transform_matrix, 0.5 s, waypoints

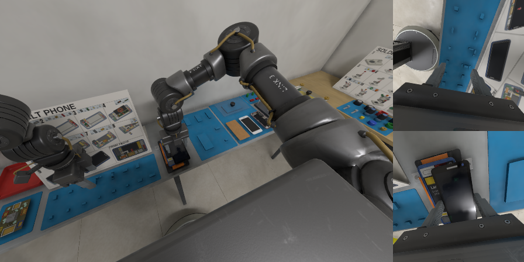R 466 -82 47, 0 0 -100, 3 -100 0, 72. L 429 240 105, 0 0 -100, 100 3 0, 60. Base. Camera 121 -31 564, 59 -26 -77, -40 -92 0
right matrix: 1.000 0.026 -0.003 0.466 0.026 -1.000 0.001 -0.082 -0.003 -0.001 -1.000 0.047; gripper: 0.072
left matrix: -0.027 1.000 -0.001 0.429 1.000 0.027 -0.002 0.240 -0.002 -0.001 -1.000 0.105; gripper: 0.060
base: 0.000 0.000 0.000

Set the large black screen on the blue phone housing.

right matrix: 1.000 0.025 -0.002 0.473 0.025 -1.000 0.001 -0.057 -0.002 -0.002 -1.000 0.047; gripper: 0.068
left matrix: -0.037 0.999 -0.001 0.429 0.999 0.037 0.005 0.240 0.005 -0.001 -1.000 0.105
base: 0.000 0.000 0.001
